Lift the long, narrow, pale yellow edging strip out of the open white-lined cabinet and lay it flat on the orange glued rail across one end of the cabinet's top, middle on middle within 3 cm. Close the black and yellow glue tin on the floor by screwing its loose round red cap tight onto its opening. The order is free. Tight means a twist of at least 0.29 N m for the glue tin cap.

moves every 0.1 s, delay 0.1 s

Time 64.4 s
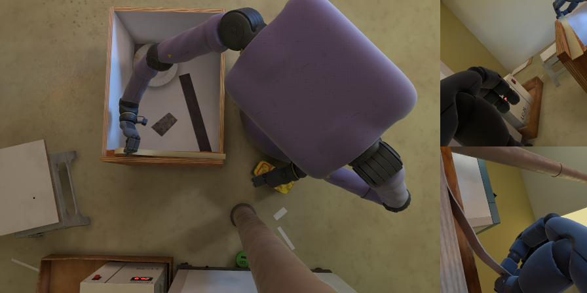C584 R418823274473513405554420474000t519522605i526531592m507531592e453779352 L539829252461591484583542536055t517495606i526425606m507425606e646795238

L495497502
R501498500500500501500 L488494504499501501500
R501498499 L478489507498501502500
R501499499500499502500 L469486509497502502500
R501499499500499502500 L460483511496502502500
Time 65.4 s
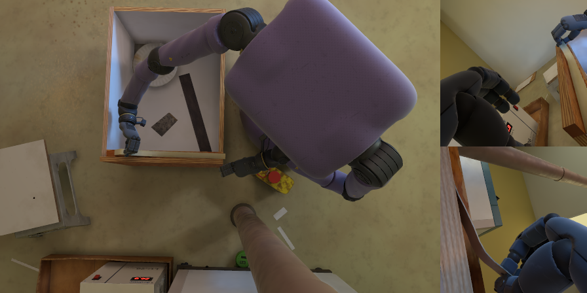C584 R418823273474512404557422475000t519522605i526531592m507531592e454780349 L505815262454586477582551526055t517495606i526425606m507425606e611810247

L453483512496502503500e450502510
L454486512497502503500e452498510
L453493512498502502500e454496511
L451499512e454492510
L451505512e452486499
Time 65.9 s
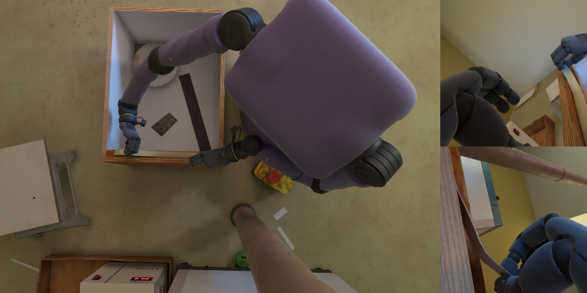C584 R418823273474512404557422475000t519522605i526531592m507531592e454781349 L478810268450583474581555521055t517495606i526425606m507425606e585809253

L451508511500500501500e448480489
L452510509e448475487
L454510509e450471491
L460511507e456470497
L466514505e464473502
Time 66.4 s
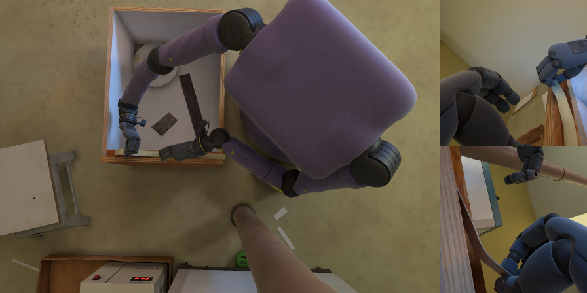C584 R418823273474512404557422475000t519522605i526531592m507531592e454780349 L453816274450582474580556521055t517495606i526425606m507425606e558795249

L474516503e472478505
L483515501500500500500e480484506
L490510500e487488505
L494506500e492492503
hold
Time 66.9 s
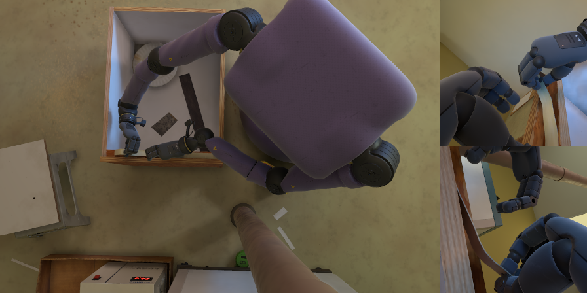C584 R418823273474512404557422475000t519522605i526531592m507531592e454780349 L443823275450582474580556521055t517495606i526425606m507425606e549787252

hold
hold
hold
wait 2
R502496501
R503496500
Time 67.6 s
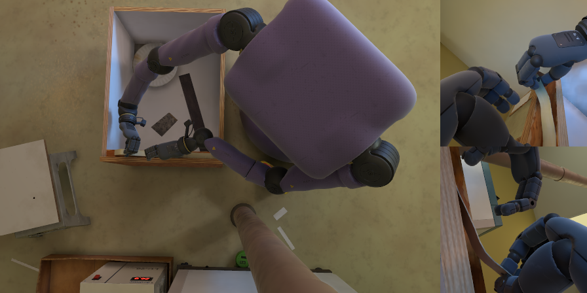C584 R418823273474512404557422475000t519522605i526531592m507531592e454780350 L443824275450582474580556521055t517495606i526425606m507425606e548787252

R502496500 L501497500
hold
hold
hold
L501500499
L501502499e497497499
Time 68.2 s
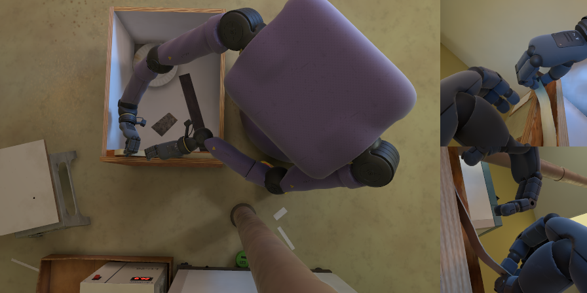C584 R418823273474512404557422475000t519522605i526531592m507531592e453780350 L443823275450582474580556521055t517495606i526425606m507425606e548787252

L501503499e496496499
L501503499e497495499
L502504499e497497501
L501504499
L501504500
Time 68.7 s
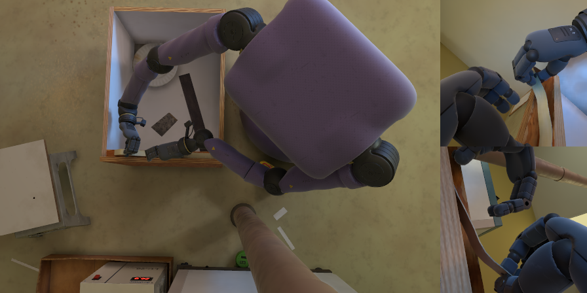C584 R418823273474512404557422475000t519522605i526531592m507531592e454780350 L443826274450582474580556521055t517495606i526425606m507425606e547785251

L501504501
L501498500
hold
hold
hold
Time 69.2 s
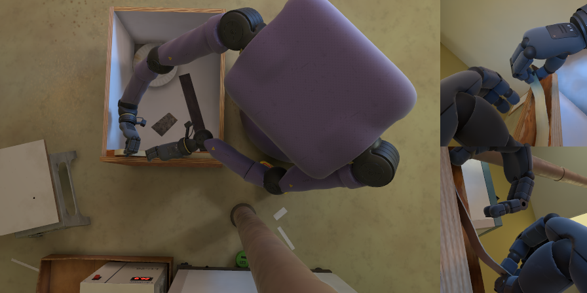C584 R418823273474512404557422475000t519522605i526531592m507531592e454780350 L443827274450583474580556521054t517495606i526425606m507425606e547786252

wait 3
L501499500
L501500500
hold
L502500500
hold
L501500500
hold
hold
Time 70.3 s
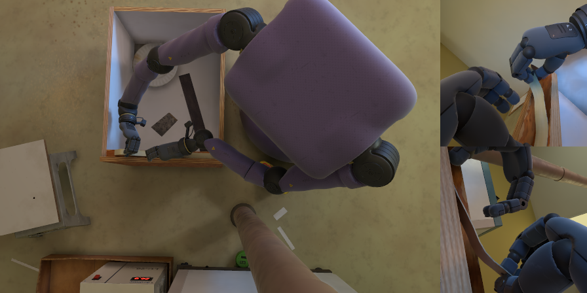C584 R418823273474512404557422475000t519522605i526531592m507531592e454780350 L443827274450583474580556521053t516494606i526425606m507425606e547786252

Rt501516497i500507508m500508508
Rt500507501i500516511m500516511
Rt501512500i500516510m500516510
Rt501510500i500518508m500518508 Lt501502500
Rt500503501i500519507m500519507
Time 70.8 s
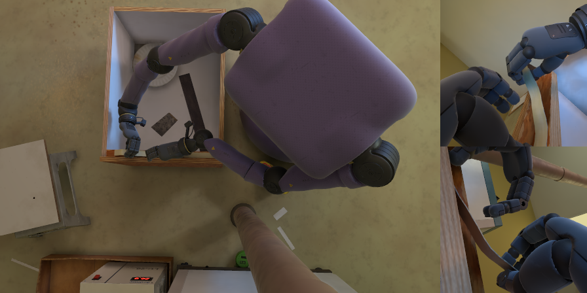C584 R418823273474512404557422475001t519532605i526548604m507548604e454780350 L443827274450583474580556521053t516494606i526425606m507425606e547786252

Rt499495501i500512505m500513505
Rt499492501i500501501m500501501
Rt500493500i500494499m500495499 Lt501503500
Ri500494498m500494498 Lt502503500
Rt500497499
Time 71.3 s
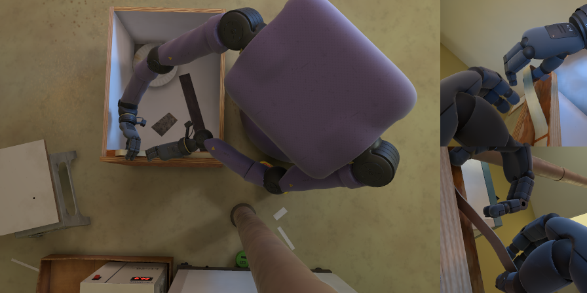C584 R418823273474512404557422475014t519525606i526555608m507555608e454780350 L443827274450583474580556521053t516494606i526425606m507425606e547786252

hold
Rt500499500
hold
R501497500500501500500 Lt502504499
R499497500500503499500
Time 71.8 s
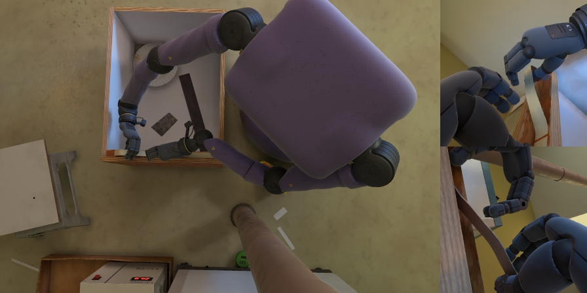C584 R418823273473512404557422475015t518523606i526554607m507554607e454780350 L443827274450583474580556521054t517494606i526425606m507425606e547786252

R496498501500505498500
R494498501500506498500
R493497500499508498500
R491497500499510497500 Lt501503501
R490498501500510497500
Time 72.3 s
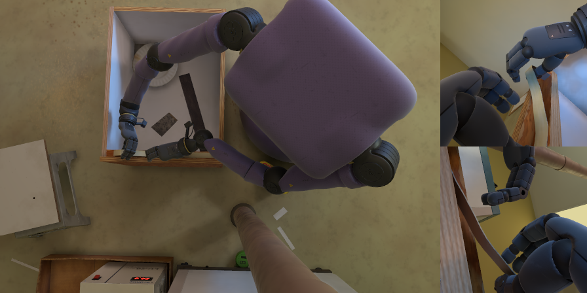C584 R413823273462512408549419468015t518523606i526554607m507554607e453780353 L443827274450582474580556521054t517495605i526425606m507425606e547786252

R490498501500510497500
R491498500499510496500
R491498500499510496500
R490498500499510496500
R490498501498510496500 Lt502504500
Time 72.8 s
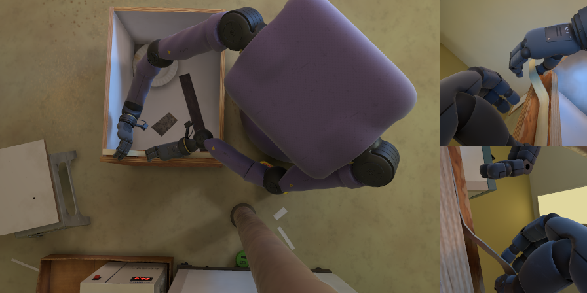C584 R407823273446514417537415461015t518523606i526554607m507554607e454780355 L443827274450582474580556521054t517494606i526425606m507425606e547786252

R491499501498510496500
R492499500498510496500
R493498500498509497500
R494498500499507497500 Lt502504499
R496498500500505498500
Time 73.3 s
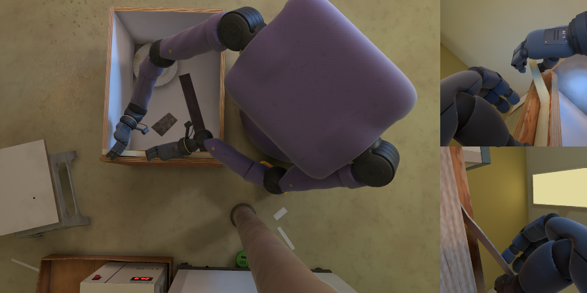C584 R402824273434516426524412459015t518523606i526554607m507554607e455782356 L443827274450582474580556521054t517494606i526425606m507425606e547786252

R498498500499503499500
Lt501504500
hold
R501497500
hold
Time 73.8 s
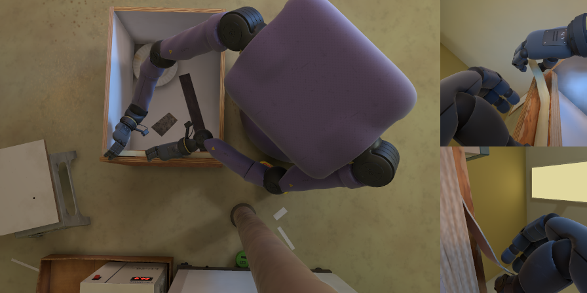C584 R401824273432516428522411459015t518523606i526554607m507554607e455782355 L443827274450582474580556521054t517495605i526425606m507425606e547786252

hold
hold
hold
R500498500
hold
hold
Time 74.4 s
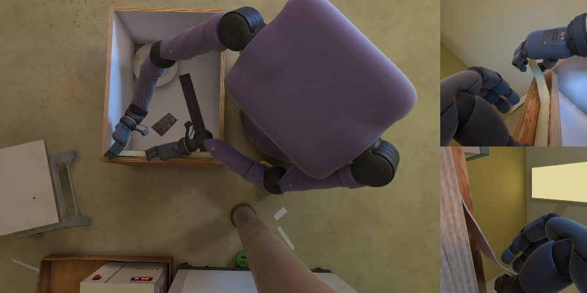C584 R400824273432516428522411459015t518523606i526554607m507554607e455782355 L443827274450582474580556521054t517495605i526425606m507425606e547786252

hold
R501498501501501499500
R501499501502501498500
R500500502503500496500
R500501503504500494500
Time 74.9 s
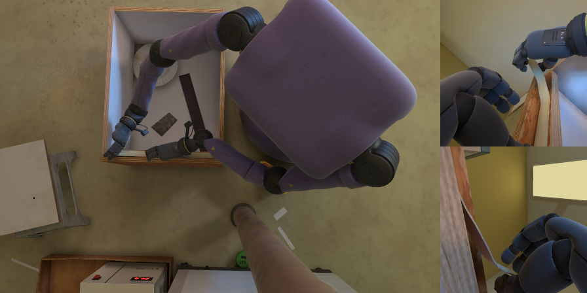C584 R400824273432519429520412458015t518523606i526554607m507554607e454781357 L443827274450582474580556521054t517495605i526425606m507425606e547786252

R500501505505500492500
R500501507505501492500
R500500509505501493500
R501500511504500493500
R502498513503500495500
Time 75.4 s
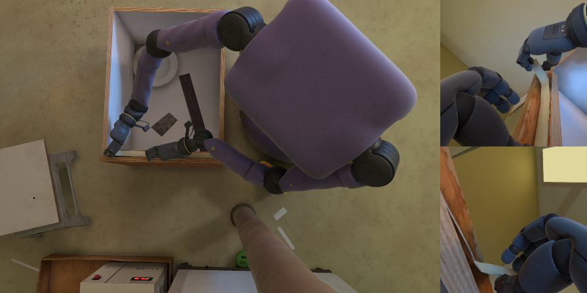C584 R400826277435534432507414450015t518523606i526554607m507554607e452777365 L443827274450582474580556521054t517495605i526425606m507425606e547786252

R504497515503500496500
R505496515503500498500
R505496514502500499500
R503496510
R502497506
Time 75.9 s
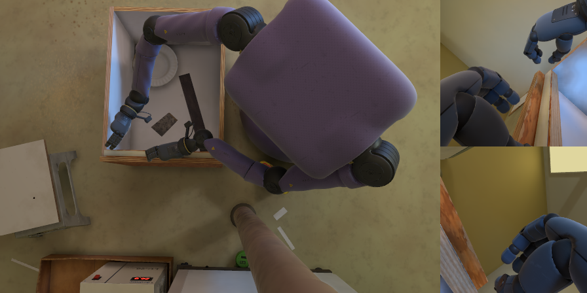C584 R401826285437541434503416446015t518523606i526554607m507554607e451773373 L443827274450582474580556521054t517495605i526425606m507425606e547786252

R502498503501500500500 Lt501503500
hold
R501498500500500500500
hold
R501497500t498497500i500507500m500507500 Lt501510500i500494500m500494500
R502495501t498485500i500519500m500519500 L502497500t501513499i500492500m500492500
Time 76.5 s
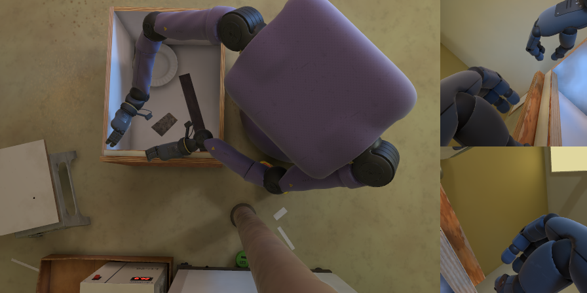C584 R402826286437541434502416445017t518523606i526555607m507555607e451772374 L443827274450582474580556521055t517495606i526423607m507423607e547786252

R503491503t499480500i500523500m500519501 L502494499t501514499
R505484505m500517499 L503488498t501512498i500497500m500497500
R506478508 L504482498t501508498
R509471511 L509477494t500499500
R513467514m500501500 L516477488t499495501
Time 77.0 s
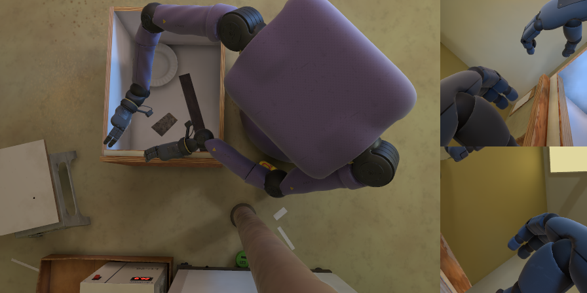C584 R404817290437541434502416445059t517503606i526578607m507578607e450766382 L445820273450583474580556521075t518508604i526417607m507417607e549786247

R517464517 L524477482e515502467
R518462518 L530478478e519500462
R517464517 L535479475e521498459
R516469516 L536480474t500499500e524497460
R512477511 L536480473e526497464
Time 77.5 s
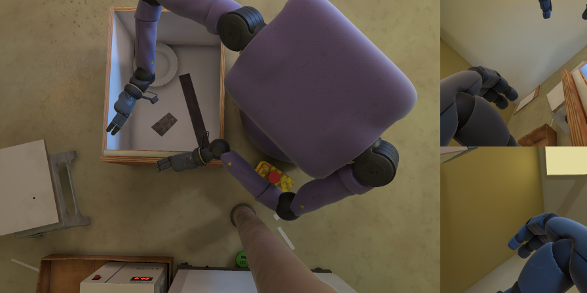C584 R413799299437542435502416445060t517503606i526578607m507578607e453752398 L460809261449582474580556521070t517503605i526417607m507417607e559786227

R508485507 L536479474e528496468
R504492503 L533482476e526495472
L527485480
L520489486
L513492491
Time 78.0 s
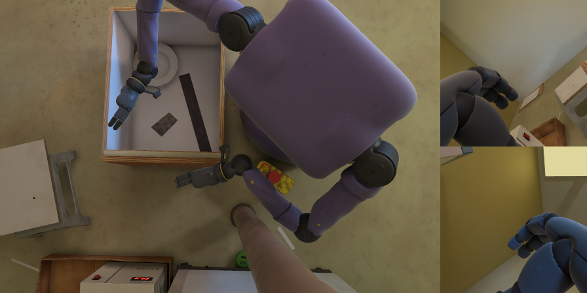C584 R414796301437542434502416445060t517503606i526578607m507578607e454749400 L476801250449582474580556521070t517503605i526417607m507417607e573784213

hold
L502498499
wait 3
L501498500
hold
R501499501
hold
L501499500
